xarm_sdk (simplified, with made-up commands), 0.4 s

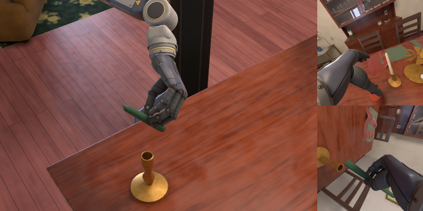R 687 -160 248, 59 -58 -57, 63 77 -13, 11, tips 16 32 125, 21 58 126, 4 58 126, -12 56 122, -27 53 109. L 415 503 377, 38 -4 -92, -72 -64 -27, 96, tips 15 12 123, 21 -106 124, 4 -106 125, -13 -107 122, -28 -104 102. Camera 1384 -157 963, -72 1 -70, 4 100 -2
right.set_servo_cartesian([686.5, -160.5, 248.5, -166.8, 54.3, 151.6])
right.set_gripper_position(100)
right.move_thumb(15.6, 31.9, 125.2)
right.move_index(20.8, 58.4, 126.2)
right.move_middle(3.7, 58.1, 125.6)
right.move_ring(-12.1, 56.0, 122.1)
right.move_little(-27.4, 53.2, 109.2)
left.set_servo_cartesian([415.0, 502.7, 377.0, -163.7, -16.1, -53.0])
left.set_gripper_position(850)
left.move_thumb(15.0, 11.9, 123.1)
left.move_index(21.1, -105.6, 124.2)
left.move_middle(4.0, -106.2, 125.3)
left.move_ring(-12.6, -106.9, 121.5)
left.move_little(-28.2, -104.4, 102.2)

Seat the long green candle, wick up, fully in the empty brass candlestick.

right.set_servo_cartesian([709.5, -187.8, 225.3, -180.0, 70.4, 134.9])
right.set_gripper_position(0)
right.move_thumb(15.6, 52.9, 117.2)
right.move_index(20.0, 44.2, 121.1)
right.move_middle(4.1, 53.0, 123.4)
right.move_ring(-11.8, 53.0, 121.0)
right.move_little(-27.0, 53.2, 109.2)
left.set_servo_cartesian([415.0, 503.0, 377.0, -163.6, -16.1, -53.0])
